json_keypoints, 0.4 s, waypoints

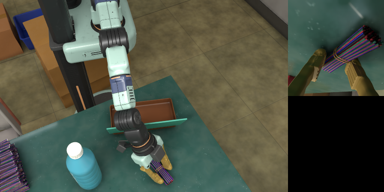R 125 -496 22, 34 -39 -86, 73 68 -2, 32. Camera 15 -726 803, 13 53 -84, 97 -23 0
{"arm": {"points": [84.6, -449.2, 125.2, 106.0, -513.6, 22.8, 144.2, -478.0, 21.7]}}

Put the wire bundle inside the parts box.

{"arm": {"points": [84.8, -449.2, 124.9, 113.7, -506.5, 22.2, 136.8, -485.0, 21.6]}}
